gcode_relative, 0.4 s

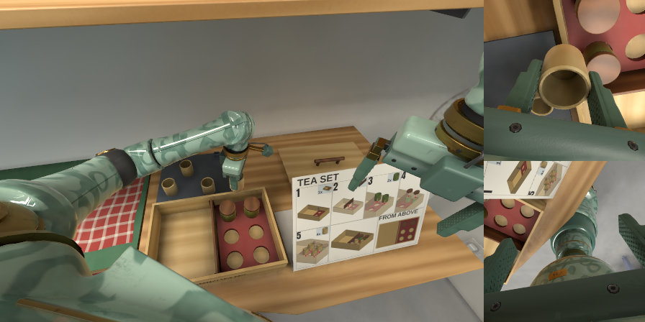R 343 -116 389, 0 1 -100, -21 -98 -1, 110. L 440 202 148, 0 1 -100, -98 -18 0, 47. Base. Head 25 48. Camera 116 33 641, 61 28 -74, 42 -91 0

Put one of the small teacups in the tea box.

T2 G91 G1 X-45.0 Y-62.8 Z-2.4 A0.1 B0.0 C-10.7 S43.5
